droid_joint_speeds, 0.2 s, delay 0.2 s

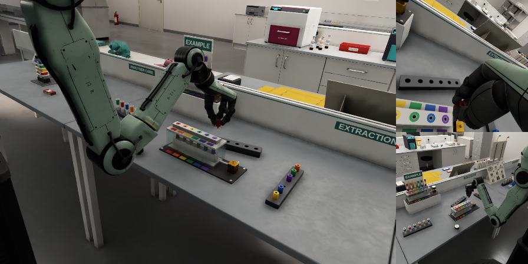R joints -5 7 126 -12 -95 13, 575 18 182, 4 -2 -100, 97 -23 4, 3, tips 20 44 148, 31 63 150, 7 69 150, -13 52 67. Torso joints 705. Base. Camera -93 -591 587, 61 65 -45, 75 -66 5

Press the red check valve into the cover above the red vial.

[-0.44, 0.00, 0.06, 0.04, -0.05, 0.00, 1.00, 0.000, 0.000, 0.000, 0.000, 0.000, 0.000, 0.000, 0.000, 0.000, 0.000, 0.000, 0.000, 0.000, 0.000, 0.000, 0.00]
